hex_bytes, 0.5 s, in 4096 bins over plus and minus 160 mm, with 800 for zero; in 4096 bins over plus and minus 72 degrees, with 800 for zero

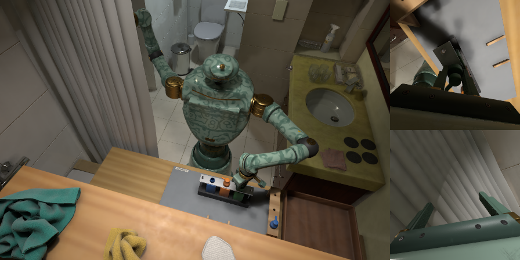R -401 539 1093, -70 -14 -70, -70 35 63, 110. L 244 1054 539, 0 100 0, -83 0 -55, 32. Base. Camera 1213, 1 76 65, 100 -2 0

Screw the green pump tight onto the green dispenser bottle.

80080080080080080000080A7FD803809804E47C10800800800
